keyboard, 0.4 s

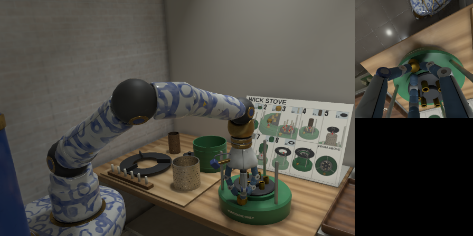R 159 469 792, 1 100 0, 10 0 99, 21, tips 0 -14 145, 19 12 149, -16 9 147. Base. Camera 559, -2 27 96, 100 7 0

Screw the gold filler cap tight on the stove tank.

> a1 e13 x1 thumb 0 9 -3 index -7 -6 -2
